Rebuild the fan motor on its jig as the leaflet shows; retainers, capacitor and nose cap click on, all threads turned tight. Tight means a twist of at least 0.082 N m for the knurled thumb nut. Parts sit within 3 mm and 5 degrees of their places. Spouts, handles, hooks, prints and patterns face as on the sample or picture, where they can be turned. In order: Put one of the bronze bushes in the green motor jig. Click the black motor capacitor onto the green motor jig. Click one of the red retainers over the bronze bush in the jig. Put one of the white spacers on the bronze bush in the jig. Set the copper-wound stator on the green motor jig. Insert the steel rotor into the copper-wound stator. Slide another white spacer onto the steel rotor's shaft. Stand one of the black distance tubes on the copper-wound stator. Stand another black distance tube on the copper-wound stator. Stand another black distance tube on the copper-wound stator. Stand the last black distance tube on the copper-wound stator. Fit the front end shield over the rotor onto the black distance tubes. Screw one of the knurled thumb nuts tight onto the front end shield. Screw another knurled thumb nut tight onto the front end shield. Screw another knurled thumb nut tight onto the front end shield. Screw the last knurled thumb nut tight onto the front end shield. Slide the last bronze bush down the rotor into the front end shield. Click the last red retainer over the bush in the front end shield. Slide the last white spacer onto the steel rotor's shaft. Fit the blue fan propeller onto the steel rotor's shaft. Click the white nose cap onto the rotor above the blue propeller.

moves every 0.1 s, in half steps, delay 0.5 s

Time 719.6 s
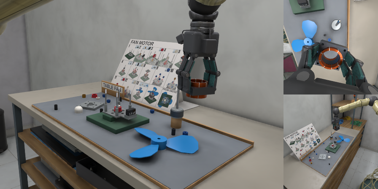C514 R540533429500600500592500539071e533454311

R404496545500482502500e480482558
R406506545500480500500e482488562
R408516544500480500500e481490564
R414528541502482500500
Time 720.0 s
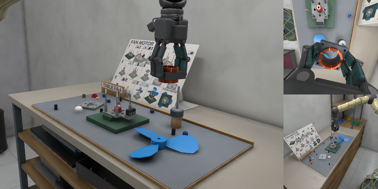C514 R520527438501600499585500552071e529447320

R427538533500486500500
R453536522500490502500
R477534510
R492520503
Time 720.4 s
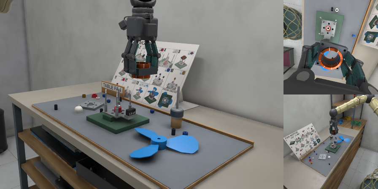C514 R500527448500600499577500564071e525443333

hold
hold
hold
hold
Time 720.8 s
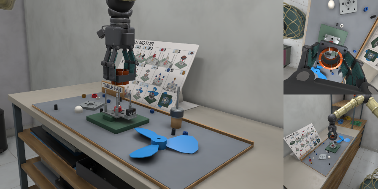C514 R484535455500600499569501572071e520442346

hold
hold
R498502498e504508501
R500510498
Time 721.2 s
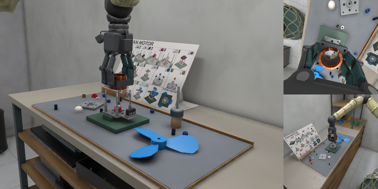C514 R483538456500600499569501573071e521443347

R500516500
R498514500
R498510498
R498506498
R500502500
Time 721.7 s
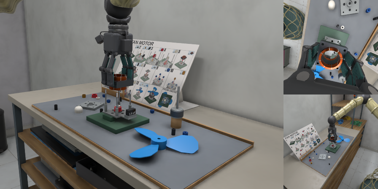C514 R483539455500600499569501572071e521444347

hold
hold
hold
R498506498
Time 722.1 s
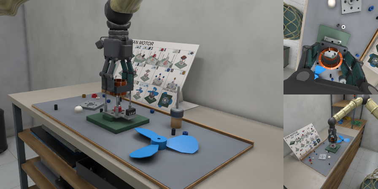C514 R483543455500600499569501572071e522445348

R498518500
R498526500
R500528500e506516509
R500528498
R500526498502500500500
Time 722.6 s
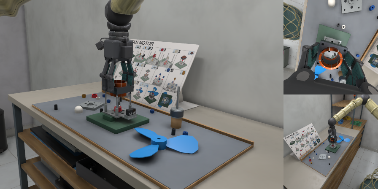C514 R484543455500600499569501572071e522445349

R498520500
R498512500
hold
R498498498
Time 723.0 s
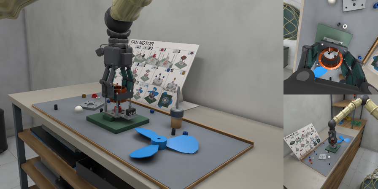C514 R483550456500600499569501573071e522448350

hold
hold
R500502500500500500510
R500502500500500500506
